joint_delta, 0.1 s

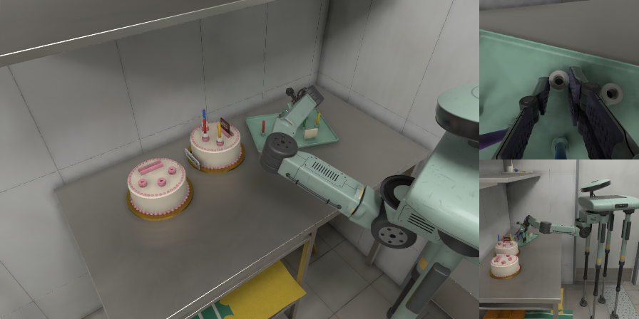R joints -15 103 93 95 115 67 -67, 819 -355 39, 61 -25 -76, -38 -93 0, 23. Torso joints 593. Base. Camera 174 712 897, 48 -57 -67, -77 -64 0

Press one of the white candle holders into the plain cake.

R500500500500500500500478
